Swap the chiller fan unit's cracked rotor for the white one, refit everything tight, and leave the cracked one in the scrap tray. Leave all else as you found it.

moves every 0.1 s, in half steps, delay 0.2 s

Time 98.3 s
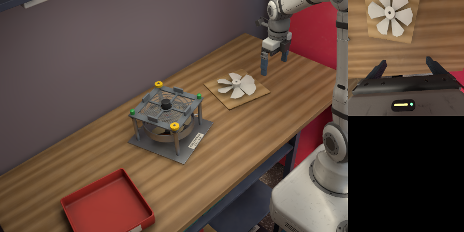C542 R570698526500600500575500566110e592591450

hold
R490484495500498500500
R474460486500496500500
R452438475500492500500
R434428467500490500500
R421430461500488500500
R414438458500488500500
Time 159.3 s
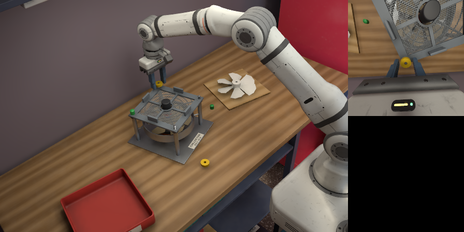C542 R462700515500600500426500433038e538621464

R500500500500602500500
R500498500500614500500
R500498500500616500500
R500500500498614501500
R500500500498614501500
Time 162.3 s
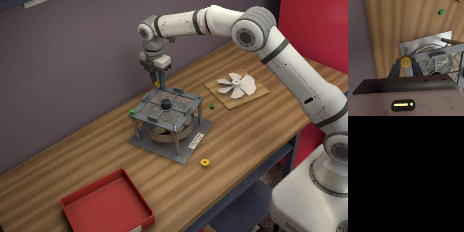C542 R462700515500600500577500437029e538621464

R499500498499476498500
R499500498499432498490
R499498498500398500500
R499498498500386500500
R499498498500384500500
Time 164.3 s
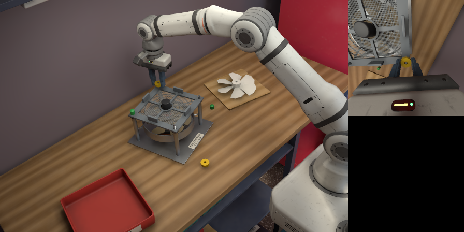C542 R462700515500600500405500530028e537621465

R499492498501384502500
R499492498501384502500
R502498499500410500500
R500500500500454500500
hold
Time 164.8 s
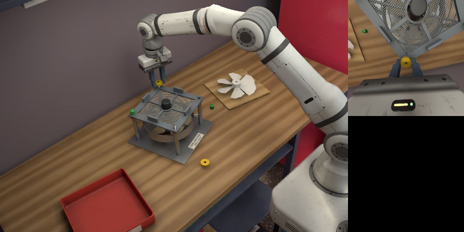C542 R462699515500600500425500434028e538621464

hold
R500476500500510500500
R503456501500520500500
R505454509500534500500
R511470519500546500500
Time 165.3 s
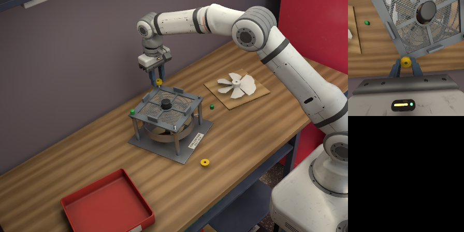C542 R462695515500600500422500438028e538620464

R520486537497566499500
R528494553498586501500
R535500564500598500500
R535504566502604499500
R534518562499606498500
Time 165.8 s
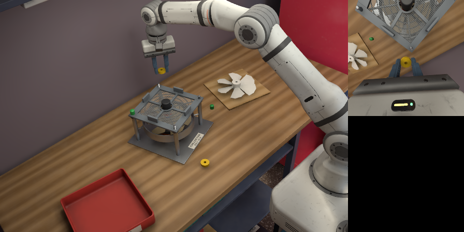C542 R468691527500600500400500507028e541621469

R532534556500608500500
R522552543500608500500
R514564525500608500500
R507572512500608500500
R501574504500608500500
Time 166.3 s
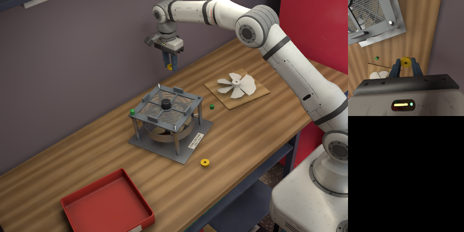C542 R474701538500600500441500581028e542626476

R500576500500608500500
R499576498500608500500
R500574500500606500500
R500570500500598500500
R500564500500576500500
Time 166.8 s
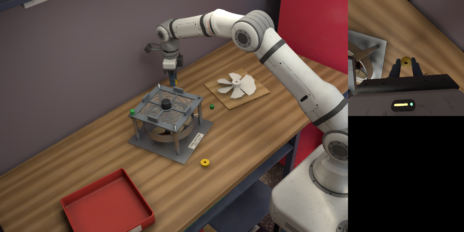C542 R474722539500600500542500591028e539632479

R502556499500550500500
R502542499500526500500
R499530498
R499514498
hold
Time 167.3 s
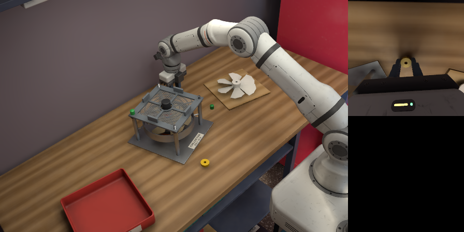C542 R475734539500600500569500573028e537637481

hold
R500502500500500500514
hold
hold
hold
hold
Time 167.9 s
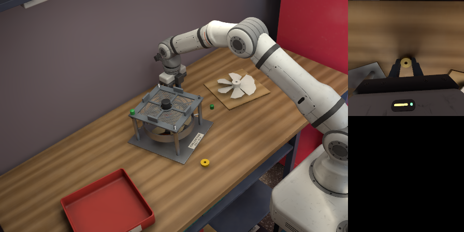C542 R474735539500600500569500573042e537637481

hold
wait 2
R500472500500498500488
R500440500500496500500
R502410499500492500500
R501396497500488500500
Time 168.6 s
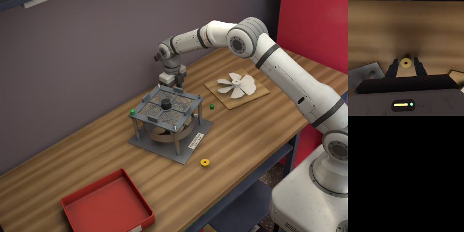C542 R474729539500600500567500574037e538635480

R499388496500488500500
R495390491500488500500
R486398473500486500500
R474412452500486500500
R460440427499488498500
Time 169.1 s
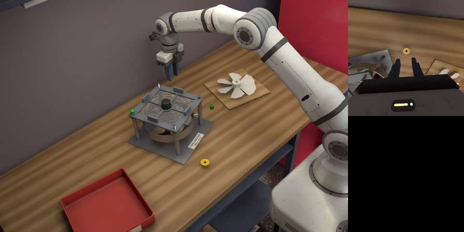C542 R474704537500600501560500580030e541626475

R449464414499488498500
R444486408500486500500
R445496403498486501500
R447500403498488501500
R445500403500488500500
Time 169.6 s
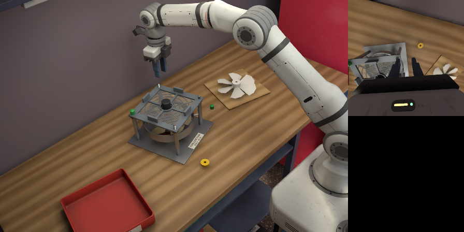C542 R461693514500600500549500587030e537621464

R445500403500486500500
R447500403500486500500
R450500412498488501500
R454498421498490501500
R464498437500492500500
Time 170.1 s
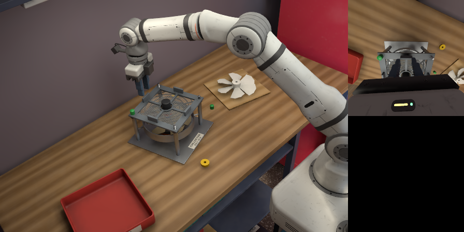C542 R447693489500600500538500592030e531621453

R474500452500494500500
R485500471
R493500486498498501500
hold
R499500498
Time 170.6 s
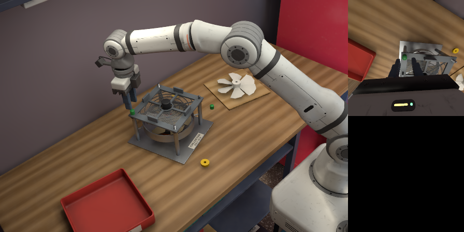C542 R441693479500600500534500594030e528623448

hold
hold
hold
R500516500
R501532502
R501538502
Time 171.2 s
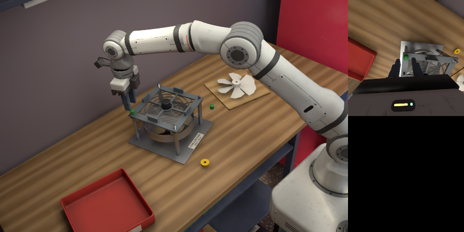C542 R441695478500600500534500594030e527623448

R500530500
R500520500
R500512500
hold
hold
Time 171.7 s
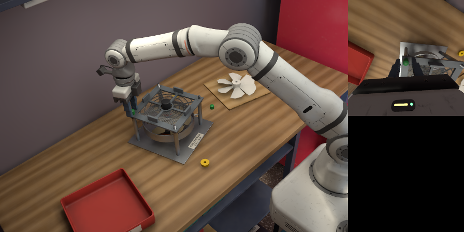C542 R441701479500600500534500594030e526624449

hold
R500500500500500500470
hold
hold
hold
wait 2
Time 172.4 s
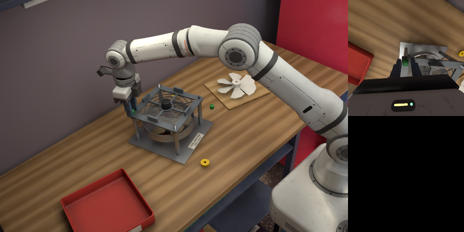C542 R441701479500600500534500594017e526624449

hold
hold
R501462502
R501430502
R502428499
R502468499
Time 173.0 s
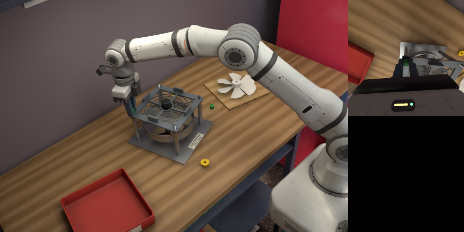C542 R441692479500600500534500594015e527623448

hold
hold
hold
hold
R501486491500498500500
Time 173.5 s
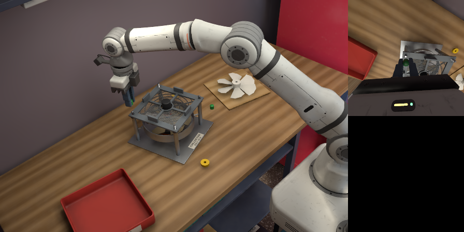C542 R441690479500600500534500594015e528622448

R502472478
R505476451502496499500
R507492427500494500500
R508500407500492500500
R511504398500492500500
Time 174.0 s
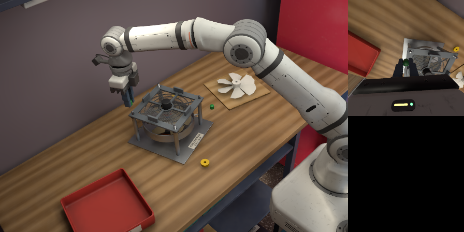C542 R442687469500600500531500595015e530618443

R511520398500492500500
R508542407500490500500
R506570431498490501500
R503592456498492501500
R501606480500492500500
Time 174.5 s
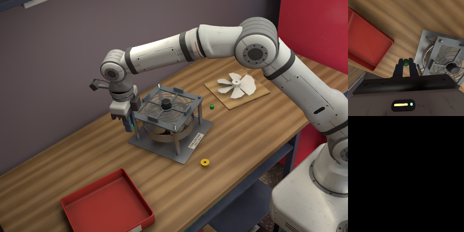C542 R444695446500600501523500597015e533613432

R500608494500492500500
R500606500500492500500
R501600502500492500500
R501588502500494500500
R500570500500496500500
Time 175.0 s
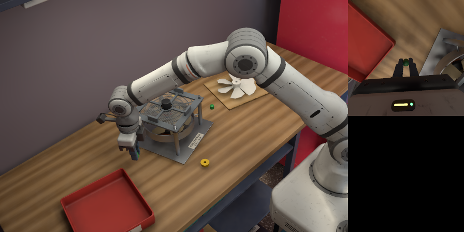C542 R445725443501600500515500599015e526620432

R500548500
R502532499
R502516499
hold
R500502500
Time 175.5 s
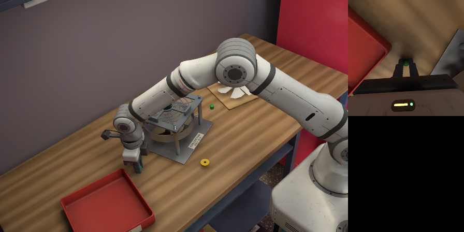C542 R445735443501600500514500599015e521625433

hold
hold
R500500500
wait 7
R500500500500500500515
hold
hold
hold
hold
hold
hold
